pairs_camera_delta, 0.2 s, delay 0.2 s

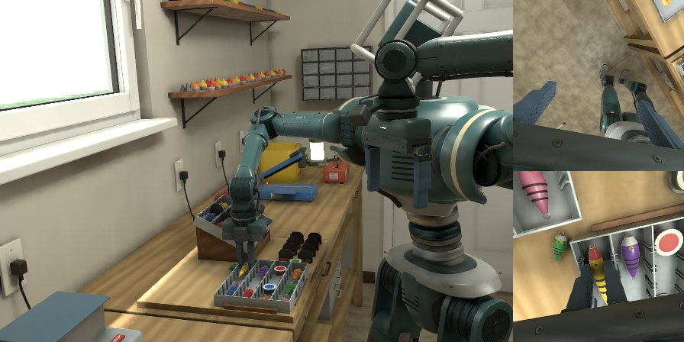R -28 250 1411, 4 98 22, 96 2 -28, 16. L 225 33 848, 5 97 22, -39 -18 90, 110. Base. Camera 603, -5 -97 -22

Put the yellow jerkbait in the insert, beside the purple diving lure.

R: position x=+1 y=+9 z=+2 grip=-16 | base forward=+0 left=+0 turn_left=+0.0
